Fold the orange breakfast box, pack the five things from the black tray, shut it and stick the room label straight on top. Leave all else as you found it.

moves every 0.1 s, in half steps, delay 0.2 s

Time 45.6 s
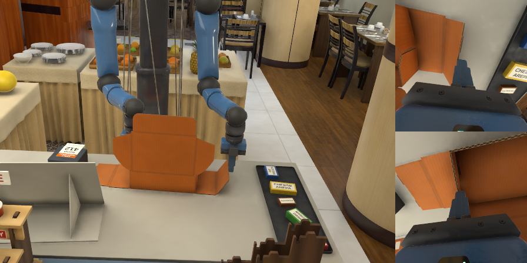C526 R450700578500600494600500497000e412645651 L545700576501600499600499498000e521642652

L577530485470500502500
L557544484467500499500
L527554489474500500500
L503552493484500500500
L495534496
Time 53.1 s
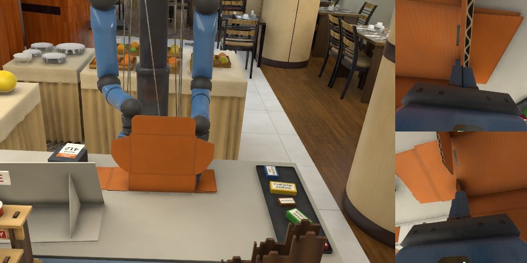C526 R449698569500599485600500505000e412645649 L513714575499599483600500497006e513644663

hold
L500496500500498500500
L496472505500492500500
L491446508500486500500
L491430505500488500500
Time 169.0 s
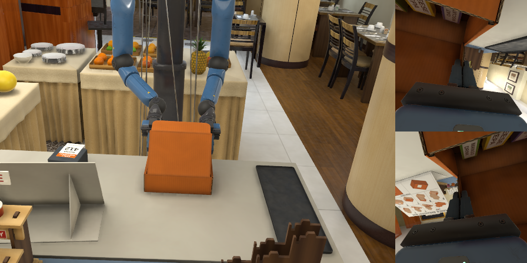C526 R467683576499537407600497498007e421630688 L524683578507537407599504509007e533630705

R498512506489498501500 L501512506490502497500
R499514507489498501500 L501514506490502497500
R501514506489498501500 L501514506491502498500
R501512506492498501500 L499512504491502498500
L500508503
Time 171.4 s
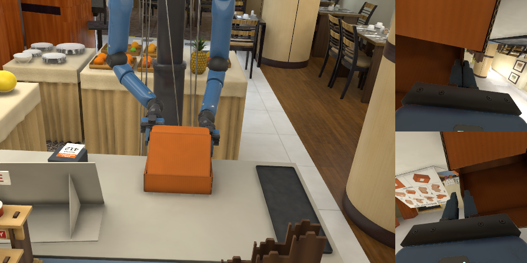C526 R463681589501533406600498501003e411628696 L524686580505523403600502506007e533630703

R481468479536498503500
R486470476537498505500
R489472473537496505500 L500502497500500500500
R501474464543492507500
R522478448557486513500
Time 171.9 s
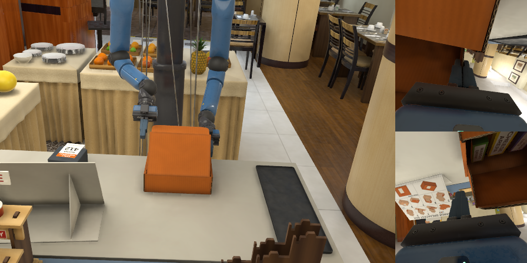C526 R458672583502563423600500503000e416629697 L524686580505522403600502506007e533630704

R546482437563480515500
R567490436564478516500
R583502446557478515500
R595514459545476511500
R595528472535476508500
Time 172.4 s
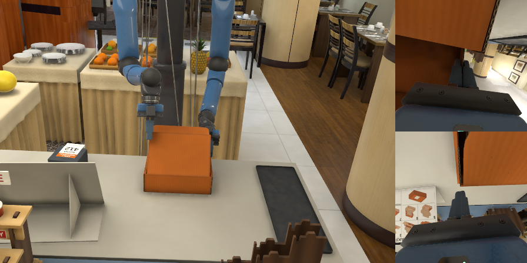C526 R471669568502594467597506523000e436627658 L524687580505522403600502506007e533630704

R589534479529480506500
R575538484525482505500
R546550491513488503500
R518560497 L500500500500500500517
R502548501
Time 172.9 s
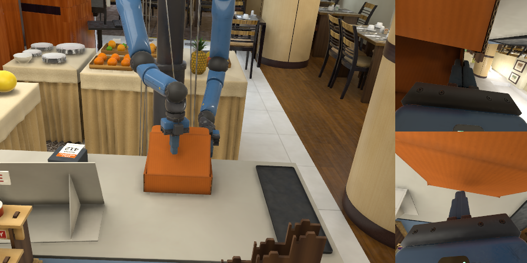C526 R492678562500600492591503540000e451614637 L524687580505523403600502506007e533630703

R497528500 L499498507
R497520503 L498490544
L493482582500500500479
R497514503 L488480594506502499500
R497516503 L485480588514502499500
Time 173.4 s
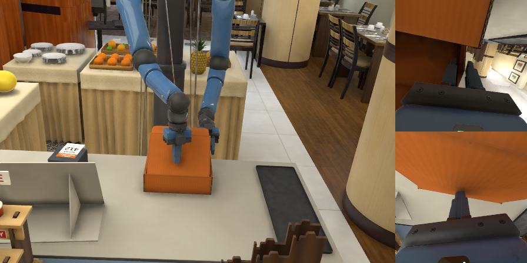C526 R493686561500600493591503541000e453611633 L524685587505523403600502506024e534630707

R497516500 L479478573517502498500
R497514500 L473478555517502498500
R497516500 L470480543518502499500
R497518500 L464476535520502501500
R497518500 L446462518524500502500
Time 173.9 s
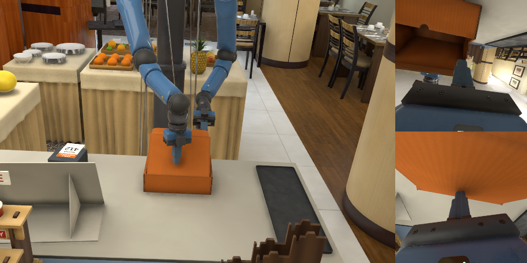C526 R493687562500600493591503541000e454611633 L519679608504535407600500504000e544624727

R497516500 L428456503528500500500
R497514500500502500500 L421464490527502501500
R496512499 L426478476523500500500
L438492465516500500500
L451502465510500500500
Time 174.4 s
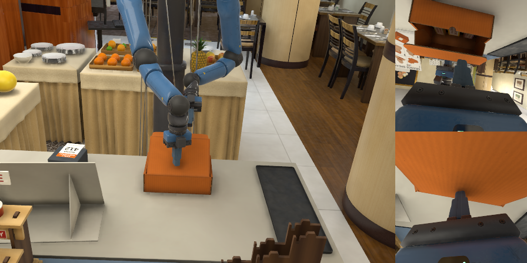C526 R493689562500600493591502541000e454610632 L500669610503557418600499503000e550626718

L474504479
L493502492502500501500
L501500498
hold
hold
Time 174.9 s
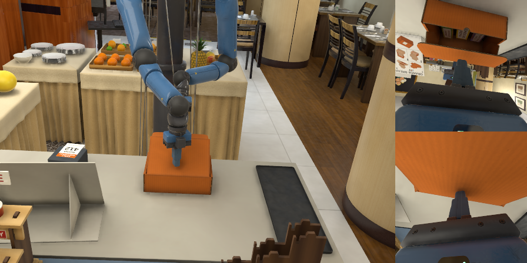C526 R493689562501600493591502541000e454610632 L493670605503561421600499503000e544629711

hold
hold
L501500498
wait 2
L500504497
L502520491
L501536486
L501542483
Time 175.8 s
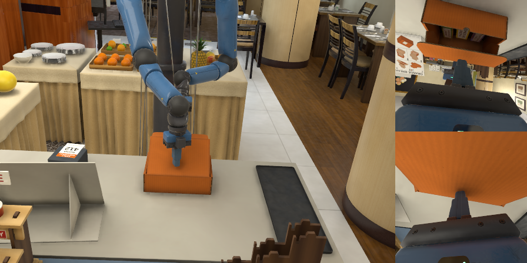C526 R493689562501600493591502541000e454610632 L493670605503561421600500503000e544629711

L500540484
L501538483
L502534478
L501530473
L501524470
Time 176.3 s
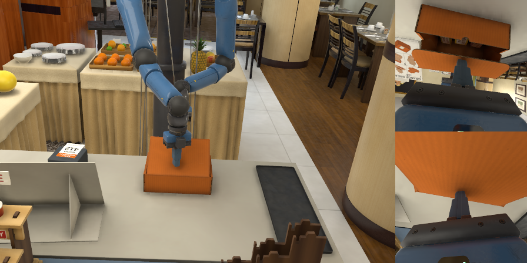C526 R493689562501600493591502541000e454610632 L494681601503561421600500503000e541629709

L501518467
L501514470
L501508480
L500504490
hold
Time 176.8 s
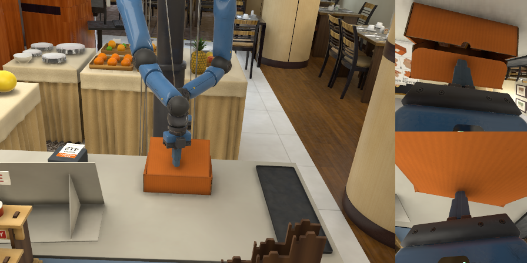C526 R493689561501600493591502540000e454610632 L494687594503561421600500503000e536630704

hold
R499512502 L501510496
R499516502 L501518496
R499520504 L500518497
R498520506 L500514497
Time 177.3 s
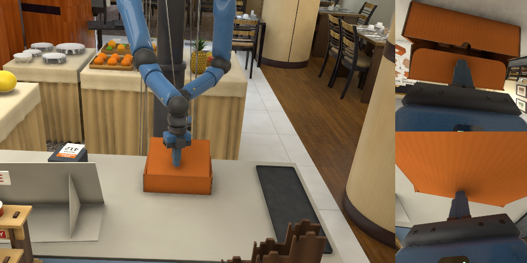C526 R493689561501600493591502540000e454610632 L494688593503561421600499503000e536630703

R498522506 L498510499
R498524506 L499506502
R498526506 L499498514
R498528506 L500486523502500501500
R498530506 L508458512513500500500
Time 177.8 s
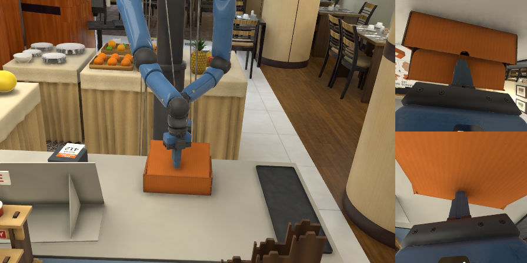C526 R493691562500600493591503541000e454610632 L494692595503561421600499503000e536630704

R497520503 L515442497523500500500
R499514502 L509470466523500500500
R499512502 L500514443517500501500
L497544456510500500500
R493506499 L500556484
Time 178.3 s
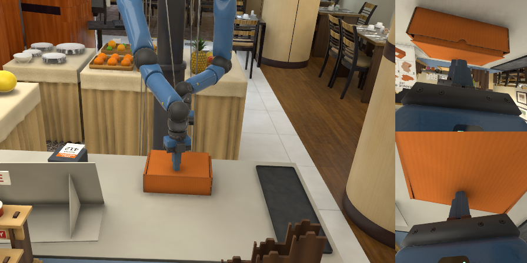C526 R493695563500600493591503541000e455609632 L496683595503571430600499503000e536630703

R465480495497500500500 L501542498
R434452493 L500520503
R418440500490512497500 L499510504
R411442508482530493500 L499508504
R405448518478544492500 L499506502
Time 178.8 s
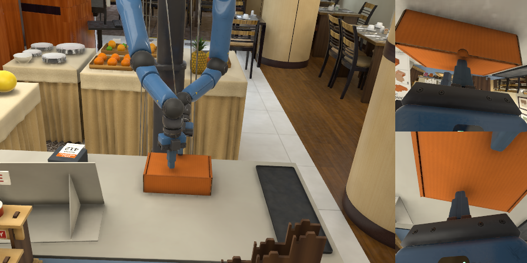C526 R484688562501600491592503540000e446617640 L496694589502574433600500503000e532630696

R401452523475554490534
R400474532479546485500
R398504541487530484500
R394520545492522481500
R395520546494520479500
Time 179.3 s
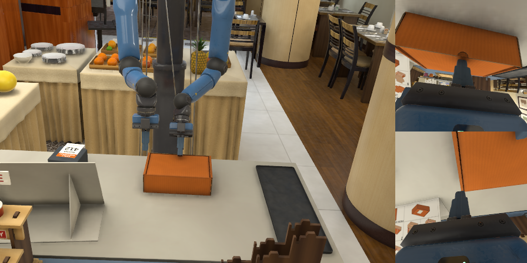C526 R458677569504596472600496502000e430629664 L496695589503574433600499503000e531630696

R397516548492522478500
R398514546492522478500
R400510547493522477500
R400506550493524474500
R400504550490528471500
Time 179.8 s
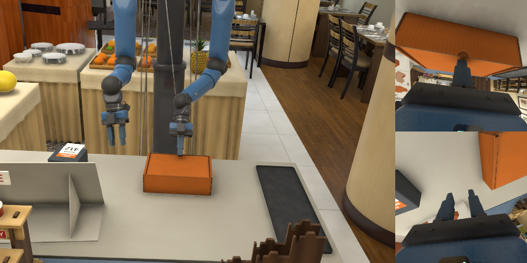C526 R429682582517591463595475483034e426630685 L496695589503574433600499503000e531630696

R402502552490530468500
R403502556489532466500
R423502548491530470500
R461502525497516485500
R491500505500504497500
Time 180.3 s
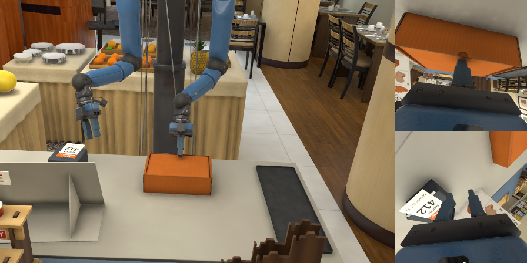C526 R405683596531580449578448465034e432630691 L496695589503574433600499503000e531630696

hold
hold
hold
hold
hold
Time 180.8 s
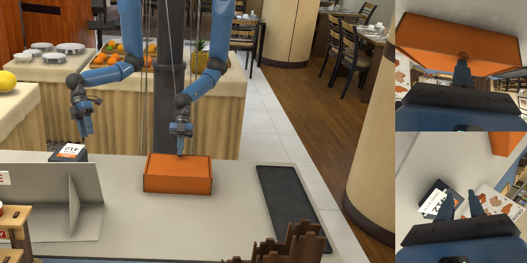C526 R400683599532577445572442461034e433630691 L496695589503574433600499503000e531630696

L500500503
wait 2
R463510517497512485500 L500470500
R429516533491526470500 L503444500504498501500
R428508547487536461500 L516446490523484506500
R439502559488538457500 L531458481544470510500
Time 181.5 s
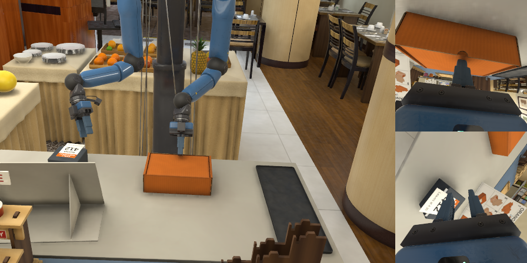C526 R395684601534574442564436458034e433630688 L496690589503574433600500503000e532630697

R451522561489536460500 L535460476554464510500
R460542553491532467500 L532464480552466509500
R479532532495520481500 L521476486533478506500
R494512511
R500500503501500498500
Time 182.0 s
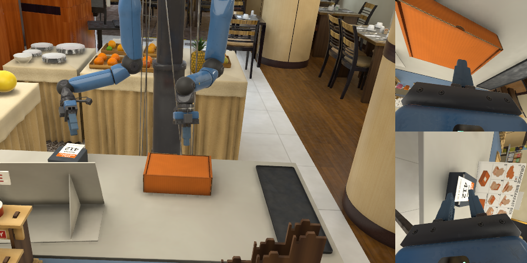C526 R381689615535554424526416452034e432630684 L502680585509593465596501528000e526629680

hold
hold
R503512497481506492500
R505522491460514486500
R505522491454518483500
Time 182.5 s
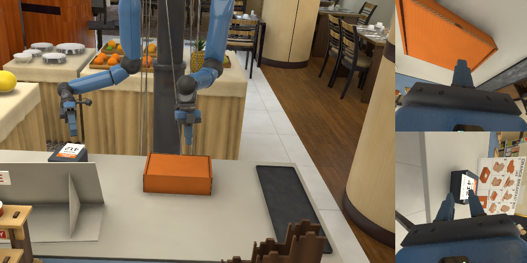C526 R380690617535553423522415452034e431630684 L504679585509595471595501531000e525628677

R503518490457518483500
R507516482467514486500
R511514470478508492500
R514510460488502496500
R513506459494500498500
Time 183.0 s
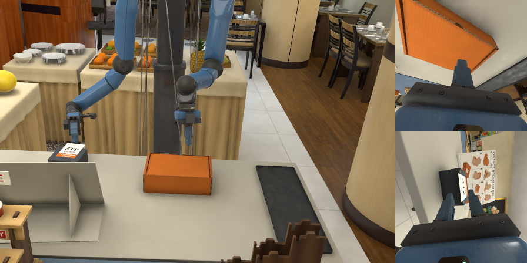C526 R382696612527513405503401487034e419630680 L504679585509595471595500531000e525628677

R510504469
R505502484500500500466
hold
hold
hold
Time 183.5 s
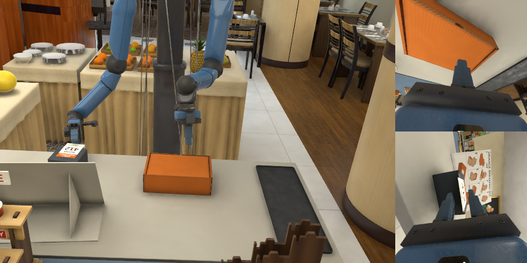C526 R384698604527509404502400492034e415630678 L504679584509595471595500531000e525628677

hold
hold
hold
hold
hold
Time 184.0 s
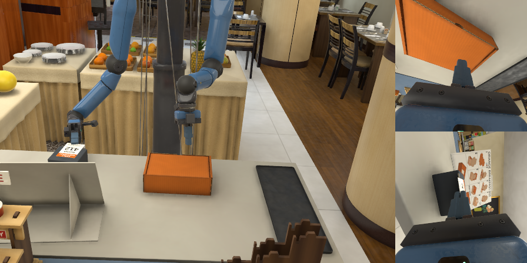C526 R384697604527509404502400492001e415630678 L504679585509595471595500531000e525628677

hold
R498496509503500503500
R496486517506500502500
R494472523507496503500
R493460518509490505500
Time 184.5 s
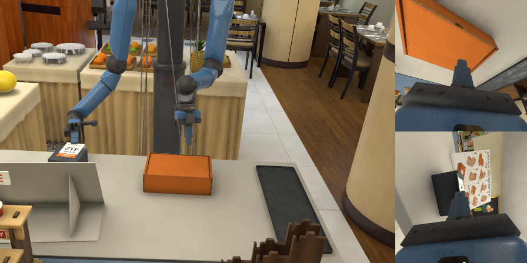C526 R384696605527509404502400491000e419630680 L504679584509595471595500531000e525628677

R493452512513486506500
R492448509516484505500
R491446508516482505500
R496446499513482506500
R517460460509488502500
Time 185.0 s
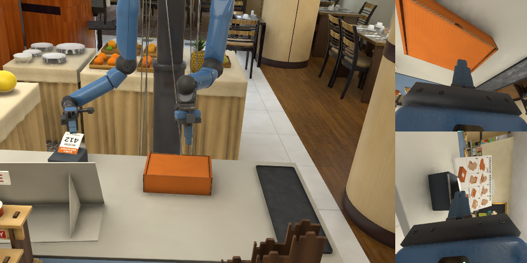C526 R382686609535521409507402481000e426630682 L504679585509595471595500531000e525628677

R544474420504492498500
R569484409501492498500
R584490416501494498500
R595494430500494497500
R604498445500494497500
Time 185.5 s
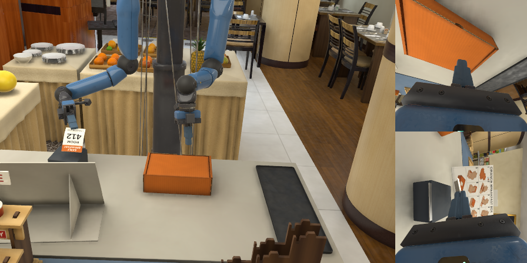C526 R392676593546529416512404474000e428630684 L504679585509595471595500531000e525628677

R613502463501494496500
R617504476503494497500
R618506490503494497500
R620508502501494496500
R620510515500494497500
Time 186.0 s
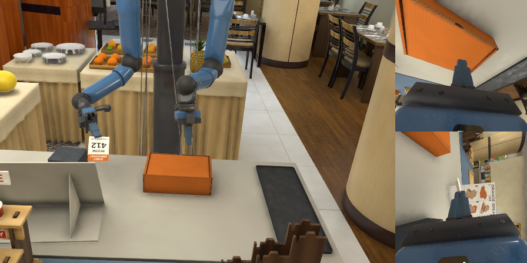C526 R422676581551529419511405472000e431630693 L504679585509595471595500531000e525628677

R618512526501494498500
R615510539503494497500
R611506551503492497500
R599504568503492497500
R584502574503492497500
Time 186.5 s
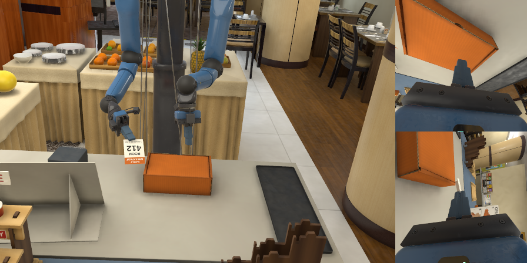C526 R451678585556529422510405472000e428628703 L504679585509595471595500531000e525628677

R549500550
R516502518501498498500
hold
R498502499
B500501500
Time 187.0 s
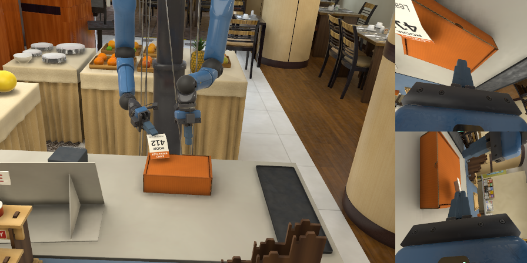C526 R469678598560529426510405470000e419625712 L504679585509595471595500531000e525628677

B502507495
B506518487
B511530479
B514540472
B517549466
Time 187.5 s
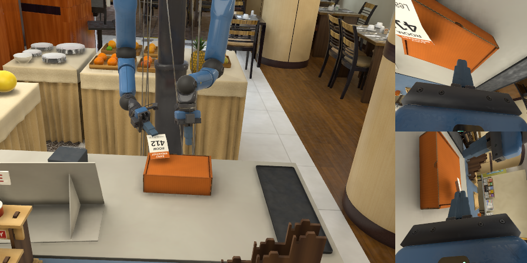C526 R470678597559529424508405470000e427625712 L504678583509595470596500529000e531628674

B520555462
B521557459
B521556459
B520553462
B517547466
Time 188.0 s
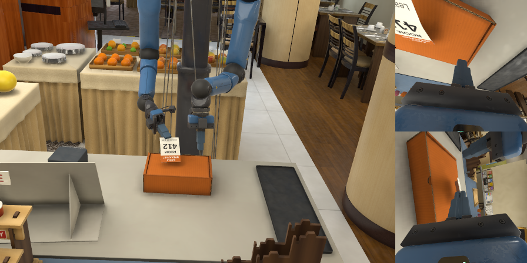C526 R484678592548529418505405469000e452625712 L517679574504595470599501516000e551628662

B514539472
B510529479
B506517488
hold
hold
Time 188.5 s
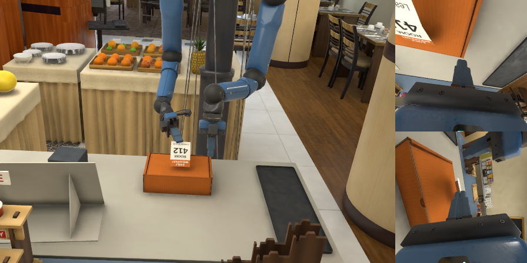C526 R496678586538530412502405469000e478625709 L526679563500595469600501504000e571628647

hold
hold
hold
hold
R503522500 L461502497504500501500
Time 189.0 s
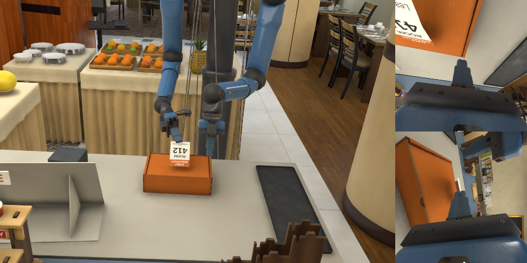C526 R494678586538529412501405469000e478625709 L524679564501595469600500504000e570628647

R499544502 L416504496507500501500
R493550502 L399502495508500499500
R494544501 L402508497508500499500
R499538502 L419524501507500501500
R503530500 L441540506506500502500
